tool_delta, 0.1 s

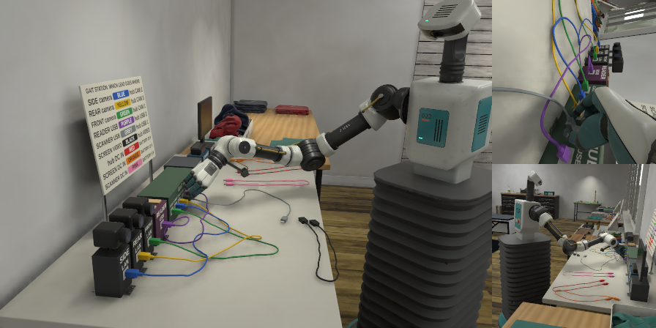R -179 478 1209, -66 75 7, -11 0 -99, 6, tips 15 31 125, 16 62 125, 6 43 74, -10 40 66, -21 39 59. Base. Camera 1325, 1 28 96, 100 -2 0

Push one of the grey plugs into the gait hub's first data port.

R499500501500500500494t501515495i501486495m500500499r500500499l500500500 B500500500
